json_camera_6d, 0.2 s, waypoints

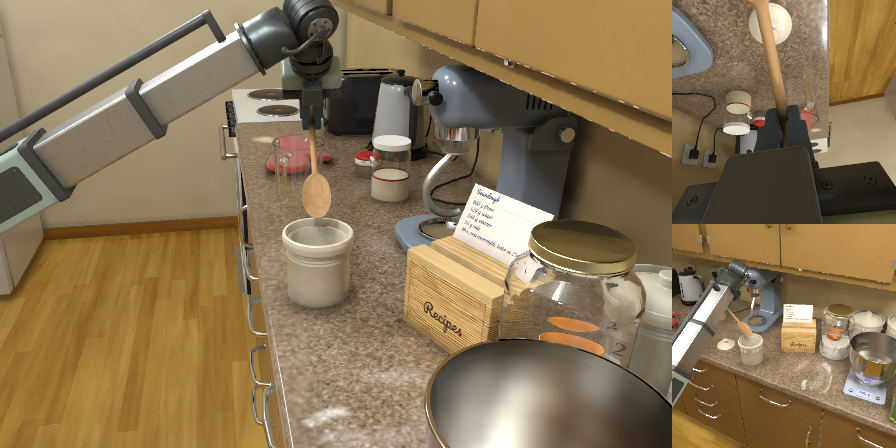R -43 -183 1065, -3 56 83, -100 5 -7, 10. Camera 552, 1 -91 -41
{"arm": {"position": [-0.043, -0.183, 1.065], "rotation": [0.083, 0.828, -0.555, -0.996, 0.053, -0.070], "gripper": 0.010}}

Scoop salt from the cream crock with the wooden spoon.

{"arm": {"position": [-0.043, -0.186, 1.067], "rotation": [0.077, 0.857, -0.510, -0.996, 0.047, -0.072], "gripper": 0.000}}
